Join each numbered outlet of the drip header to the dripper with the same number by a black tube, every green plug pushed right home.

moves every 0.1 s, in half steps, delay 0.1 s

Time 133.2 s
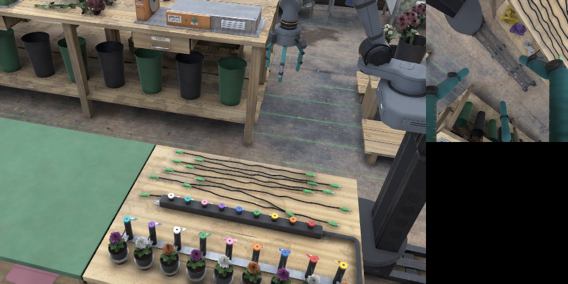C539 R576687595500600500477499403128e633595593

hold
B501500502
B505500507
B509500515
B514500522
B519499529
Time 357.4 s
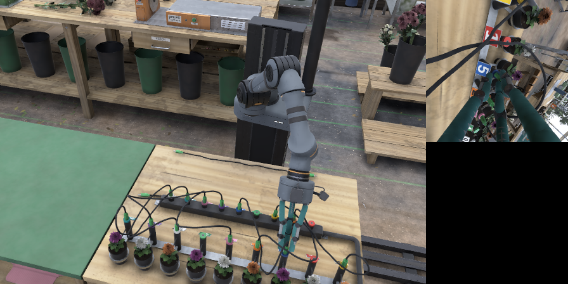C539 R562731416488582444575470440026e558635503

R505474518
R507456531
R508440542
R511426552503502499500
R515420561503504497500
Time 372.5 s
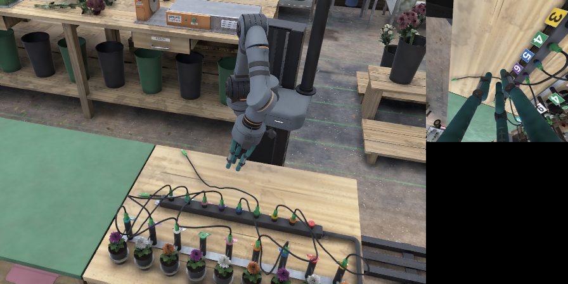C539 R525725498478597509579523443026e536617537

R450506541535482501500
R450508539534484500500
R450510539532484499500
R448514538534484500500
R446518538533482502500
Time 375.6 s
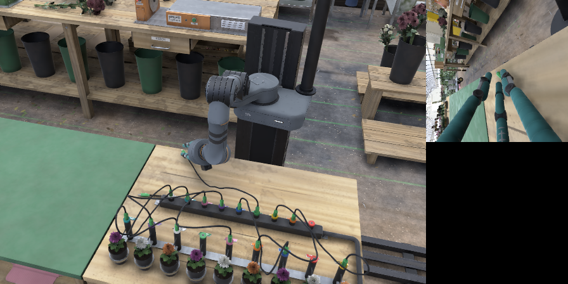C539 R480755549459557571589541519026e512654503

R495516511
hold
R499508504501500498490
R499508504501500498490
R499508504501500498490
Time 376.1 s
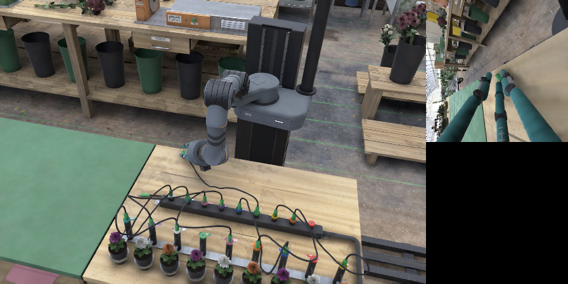C539 R479757550458557571589541519026e510656502

R497506503501500498478
hold
R499504504500500500500
hold
hold
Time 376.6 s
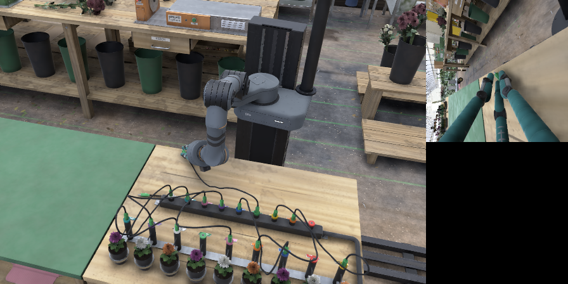C539 R479758550458557571589541519016e510657502

hold
hold
R496492492497500497500
R494480477492500493500
R494464458484500491500
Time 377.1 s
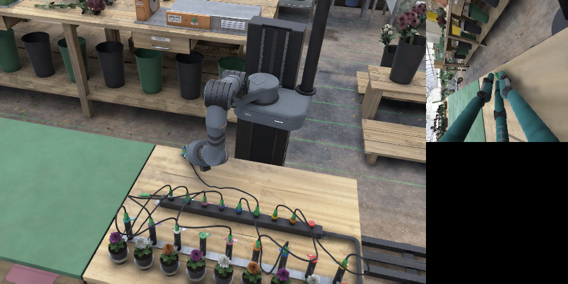C539 R479758550459558570589541519015e510656503

R496452444480500490500
R498440432476502488500
R503434423474504488500
R508432419473506487500
R513432416470508489500
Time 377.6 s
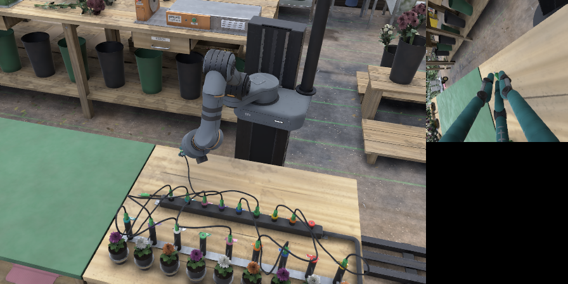C539 R478744534466575557593534510015e511635516

R516432415470510489500
R518432415471510487500
R518432414471510487500
R519434412468510488500
R520436410468510488500
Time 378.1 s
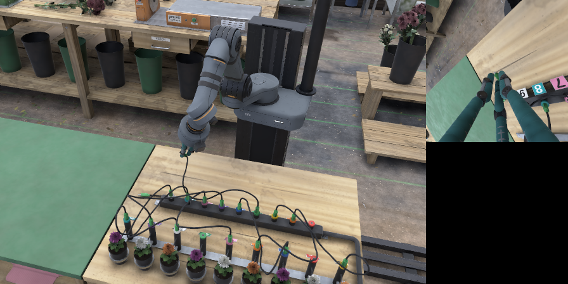C539 R482725511480591535597523494015e515623530

R521442406468510488500
R522450402466510487500
R523460400464510487500
R523468398462510488500
R522476396461510490500
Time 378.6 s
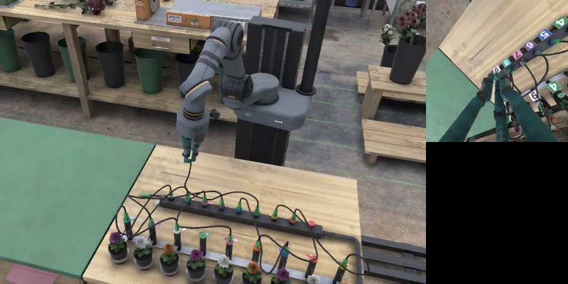C539 R488710486493599507598509481015e516621533

R522486394463510491500e493504496
R524496394463510491500
R525504393461510490500
R525510393461512490500
R525518393461512492500
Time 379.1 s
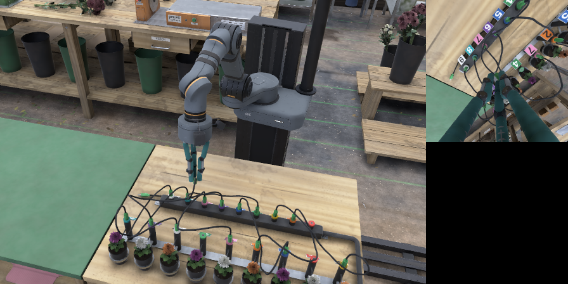C539 R494707456501596472595490471015e515623529

R524526396463510493500
R522534410466510494500
R518544428472508496500
R512552454482506497500
R505554476490504499500
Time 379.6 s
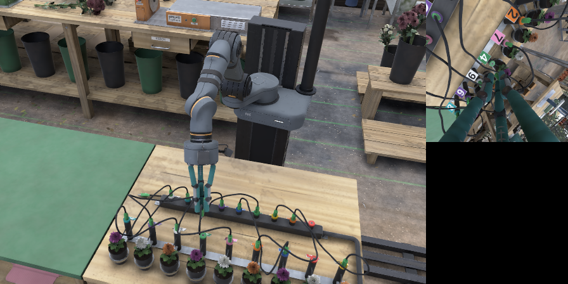C539 R499714434502585447592477467015e514627524

R502546492496504499500
R500532500
R501518503
hold
hold
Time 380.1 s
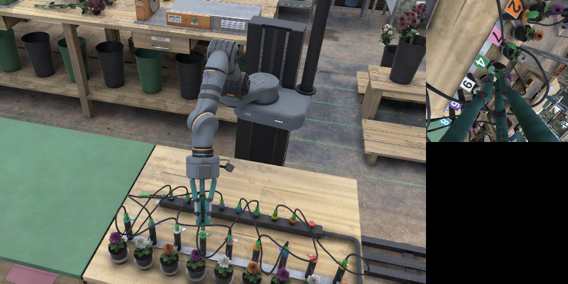C539 R500724431502583444591475466015e513631520

hold
hold
hold
hold
hold
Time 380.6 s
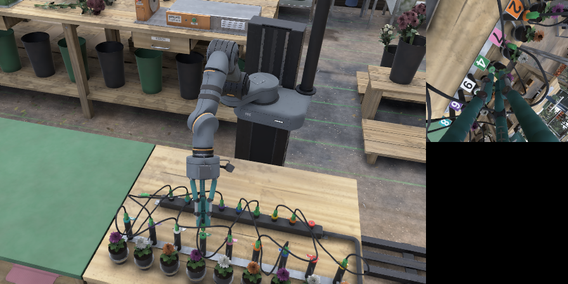C539 R500724431502583444591475466015e513631520

R499506497
R499512497497500501500
R501514498
R500512500
R500510500
R500512500
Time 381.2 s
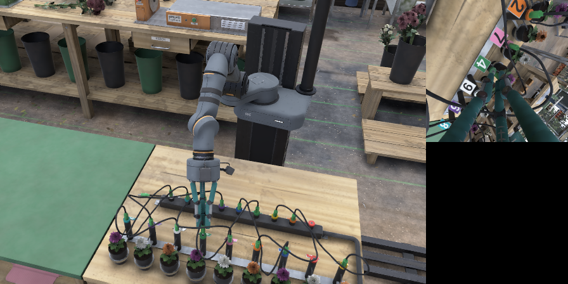C539 R500727430501582443591475466015e512632520

R501516503503500499500
R501522503504500499500
R501530504506500500500
R503538505508500500500
R502546507511500499500
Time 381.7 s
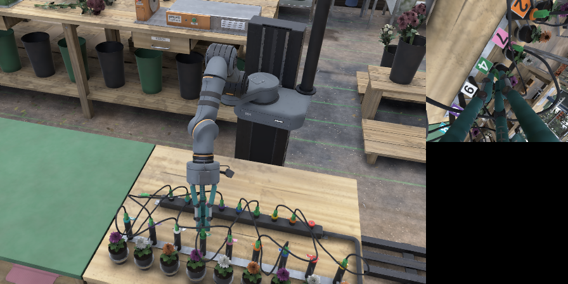C539 R500729430501583444591475466015e512634518

R502548507511500499500
R502550507513500498500
R502554507
hold
R502552507
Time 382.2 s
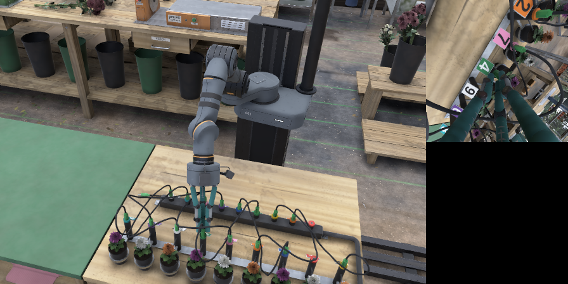C539 R500731430501583444590475465015e511635517

R503536505509498499500
R501520503504498499500
R500506500500498500500
R501494498497500501500
R501492498497500501500
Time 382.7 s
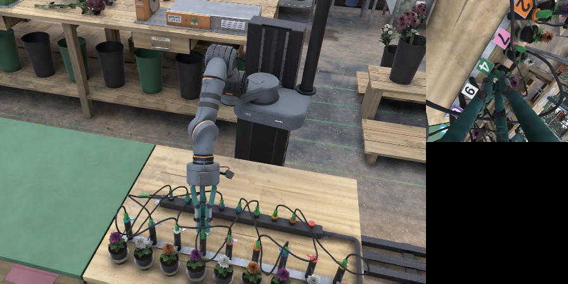C539 R500731431501582443591475466015e511635518

hold
hold
R501496498498500499511
R501498498
hold
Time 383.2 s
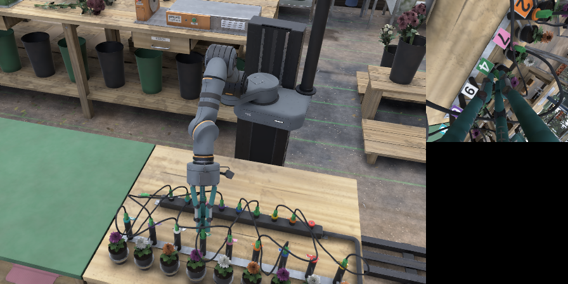C539 R500730430501582443591475466018e511634518

R501502503
R500492508
R498476518
R499458531
R499442544502500501500
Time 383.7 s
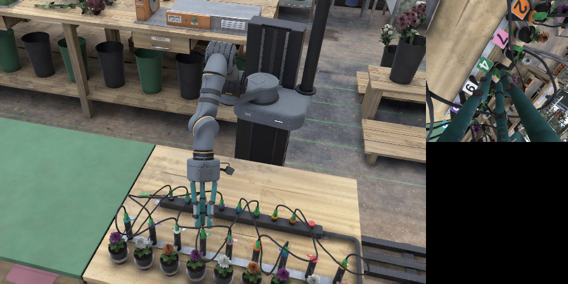C539 R500727433501582443591475466026e511633521

R499430552
R497424558504496501500
R488430559508492509500
R480444559512486514500
R477462554515480519500
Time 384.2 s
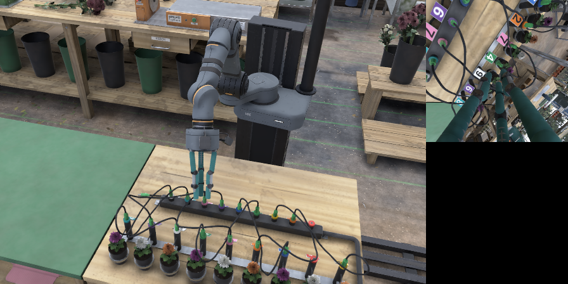C539 R498708447500583445593480469026e515620536

R471476547518478522500
R469486540519478525500
R470492535519478525500
R471496533519478525500
R471496533519478525500
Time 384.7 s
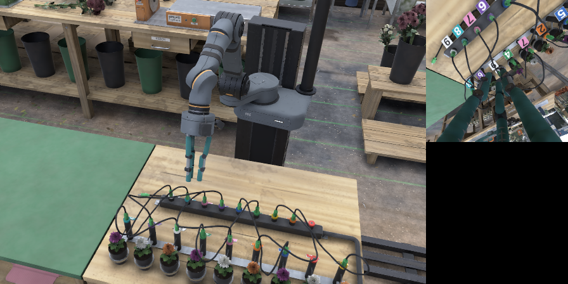C539 R491703459491590458599504487026e517617543

R471496533518478524500
R472496531518476524500
R472498531518476524500
R472498531518478524500
R473498532518478524500
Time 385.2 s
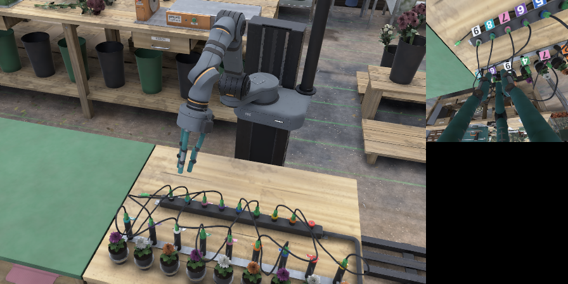C539 R483702467478593469596526511026e518617544

R474498530518478524500
R474500530518478524500
R474504530518478524500
R477506528518478524500
R477508528518478524500
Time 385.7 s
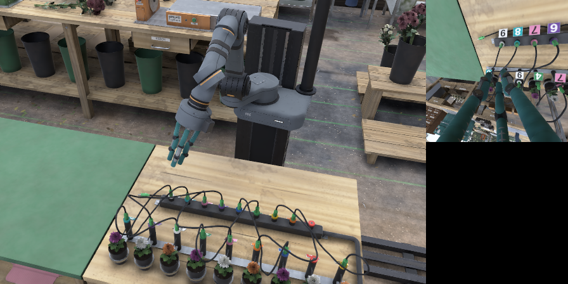C539 R476702475463590477583543536026e520616545

R477512528518478524500
R477514528518478524500
R477518528518478524500
R477522526518478524500
R480526525518478524500
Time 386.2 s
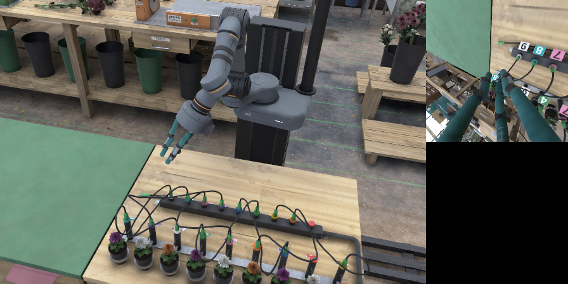C539 R470706483448583482562552559026e522615546

R482530524518478524500
R483538522516478524500
R481546521516478524500
R483554520518476524500
R486562517518476524500
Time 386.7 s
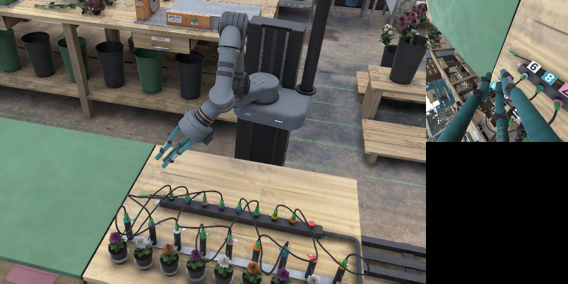C539 R464716490434573482535552578026e522617542

R488574513516478524500e484552436
R491586510514478521500e486574431
R489588507513480519500e491582428
R490580505510484514500e492580437
R491568501507488511500e493574454
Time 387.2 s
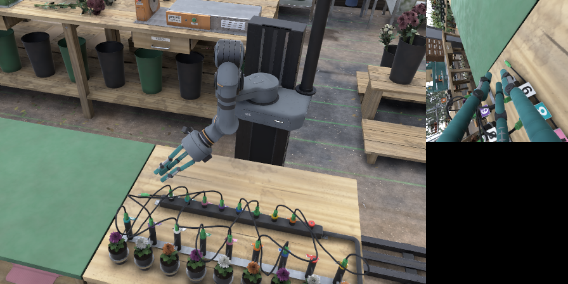C539 R461738493424561477509544589026e518632524

R489556503506492508500e492562464
R491540501505494504500
R494526500
R498512499500498500500
R499504502
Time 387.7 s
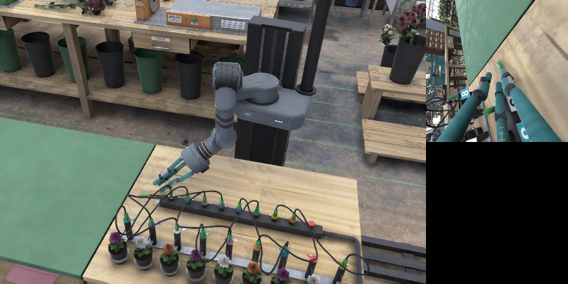C539 R459749493422558475502541591026e516647515

hold
hold
R486504498500506500500
R471508497500512500500
R458512495502518501500
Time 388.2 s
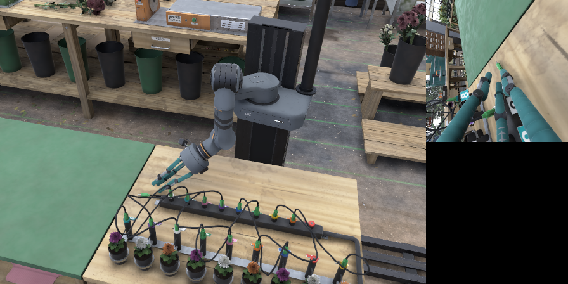C539 R457750493421558477504541591026e516648515

R451514497502520501500
R457518497500516500500
R467520498497510501500
R477518499
R487516500500500500500
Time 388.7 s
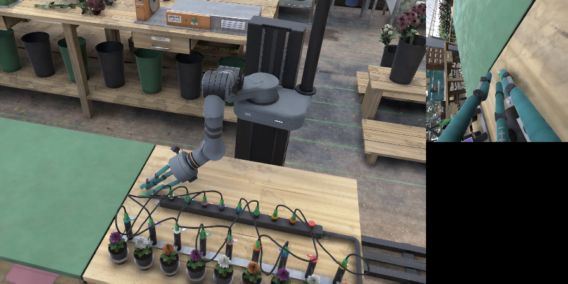C539 R446755492419557488516541590026e508653511

R493510502
hold
R500500506
R502500513
hold
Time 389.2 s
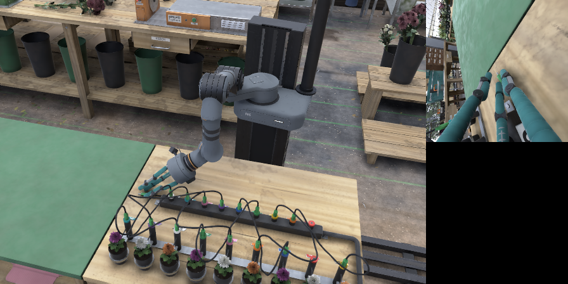C539 R445756493419557488516541590026e507656511

hold
R499500496
R500500492
R500502494
R501506498
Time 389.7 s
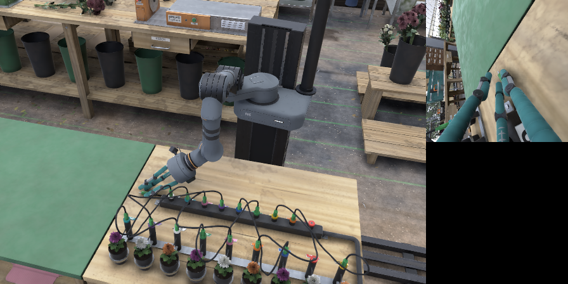C539 R445756493419557488516541590026e507656511

R500508500
R500508500
R500508500
hold
R498508499501500498490
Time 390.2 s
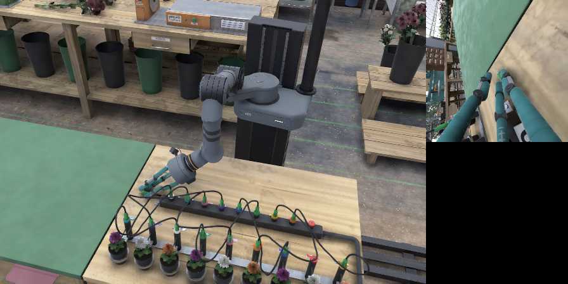C539 R445757493419557488516541590026e507657510

R498508499501500498490
R498508499501500498490
R499506497501500498477
hold
hold
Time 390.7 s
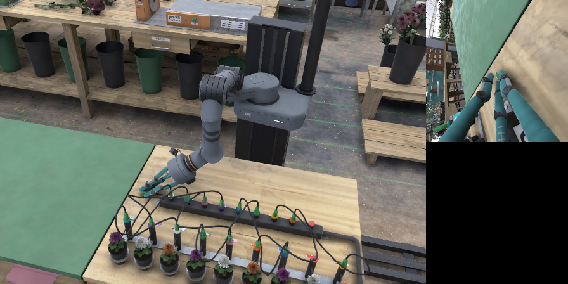C539 R445758493419557488516541590016e507657510

hold
hold
hold
hold
hold
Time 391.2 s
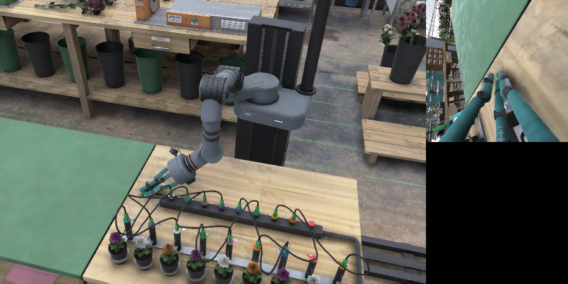C539 R445758493419557488516541590015e507657510

hold
R488494498
R474486496
R454482498500500500500
R439482502499498502500
R428488509
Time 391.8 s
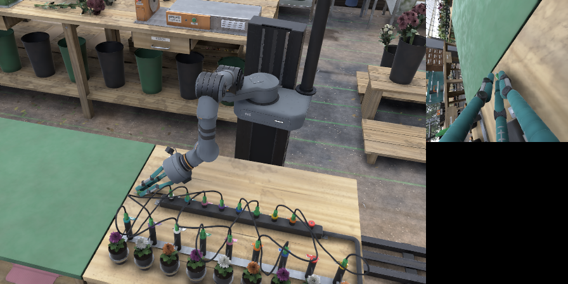C539 R440756493419558489516541590015e503655513

R422496514
R422500514499500502500
R424500514
R424500516
R422500516499498502500
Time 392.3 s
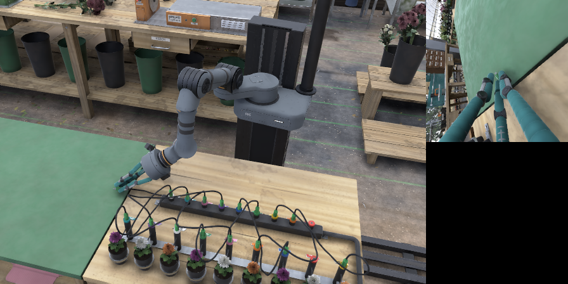C539 R420754496418557489516541590015e489656521

R409498524
R392498531
R377498539497508510500
R377506537
R419504512
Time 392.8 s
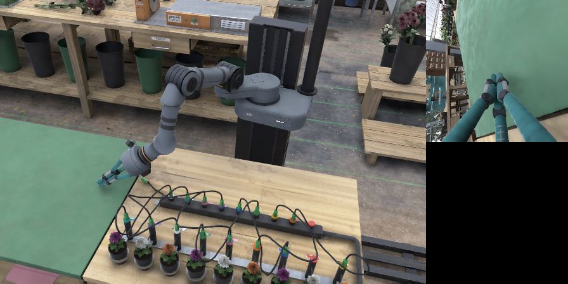C539 R399754500418556489516541590002e476660529

R432496510499498504500
R427500513
R419504517499498502500
R422502514
R425500512
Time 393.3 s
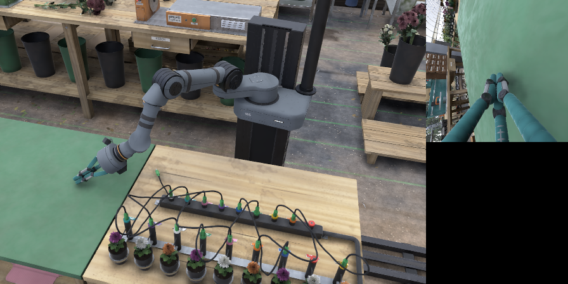C539 R377755504417555488515542590002e466667537

R426500510499500502500
R427502513
R436502510499500502500
R447502509
R461500505
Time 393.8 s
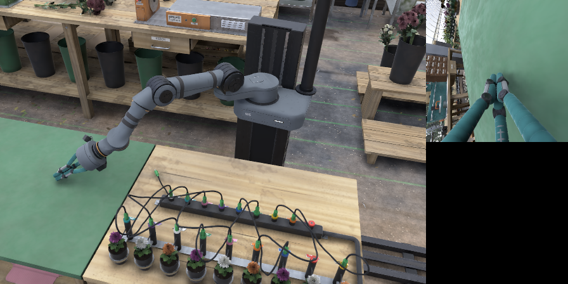C539 R357755508417554488514542590002e459678541

R472500502
R486500498499500502500
hold
hold
hold
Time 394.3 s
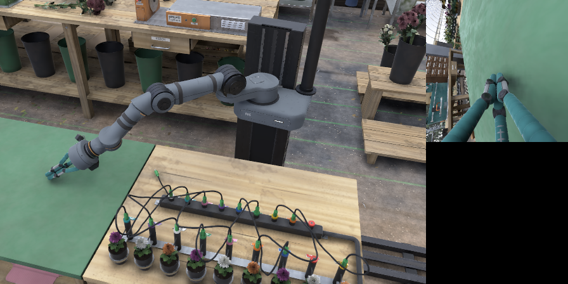C539 R351755509416553488514542590002e458685541

R511492504498502499518
R524480510496504499500
R540466519494508498500
R555458525492514498500
R572454524490520497500
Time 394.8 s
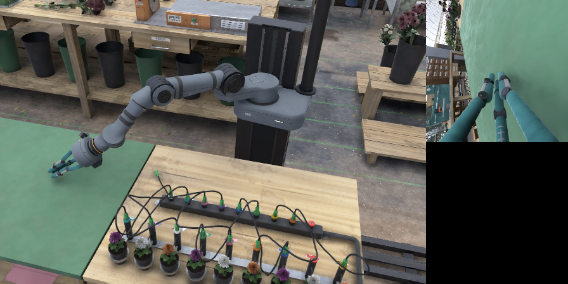C539 R356751511416553489517544588016e458676542

R587456525489524496500
R595464523487528496500
R598474520485532495500
R600484514483534495500
R602490509483536495500
